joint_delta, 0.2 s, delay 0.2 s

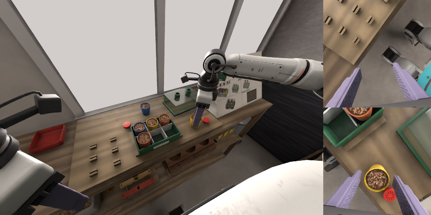R joints 105 68 -100 115 -84 91 -2, 403 -321 871, 0 0 -100, 74 -67 0, 70. L joints 117 43 -89 134 -63 90 49, 274 136 950, 0 0 -100, -67 -74 0, 70. Torso joints 268. Base. Camera 147 -33 1244, 69 -29 -66, -39 -92 0

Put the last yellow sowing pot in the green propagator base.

R499501500501499499500460
